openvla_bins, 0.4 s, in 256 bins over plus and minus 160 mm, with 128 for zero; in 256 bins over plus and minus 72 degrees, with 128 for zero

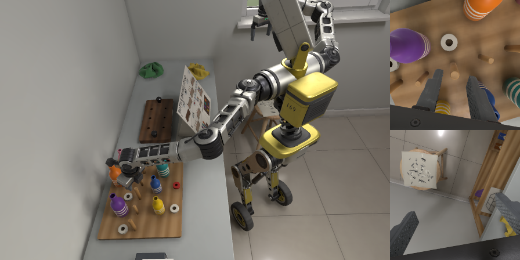R 390 -559 1385, 5 69 73, -87 39 -31, 110. L -261 227 981, -14 61 78, 49 -65 59, 34. Base. Camera 1003, -5 -69 -73

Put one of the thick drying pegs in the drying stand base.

128 128 128 128 128 128 255 131 149 151 129 128 128 80 128 128 128
